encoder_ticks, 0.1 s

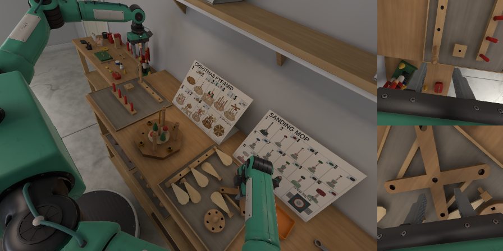R joints 85 61 -96 91 -93 79 -105, 609 -427 57, 1 0 -100, -70 -71 -1, 52. L joints 114 51 -117 71 107 -88 -74, 680 463 236, -2 0 -100, -100 0 2, 48. Torso joints 617. Base. Camera 181 -432 773, 52 42 -74, 74 -65 14
3011,2746,958,3083,989,2945,851,52,3345,2625,715,2852,3268,1046,1203,48,617,0,0,2048

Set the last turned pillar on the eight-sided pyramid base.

3011,2747,958,3084,990,2945,851,52,3308,2625,713,2826,3258,1084,1181,48,617,0,0,2048
